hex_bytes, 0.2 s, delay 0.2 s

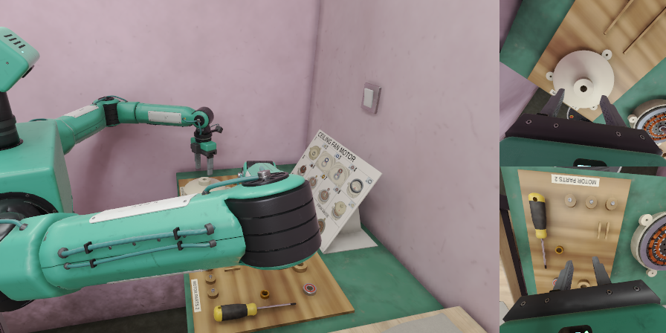R 29 536 685, -1 100 1, -46 -1 89, 38. L -170 538 1172, -1 100 -1, 68 0 -74, 70. Base. Camera 651, 1 41 91, 100 -2 0

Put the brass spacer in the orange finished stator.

81771792F800800800A878008067FF8008008005D3800800800
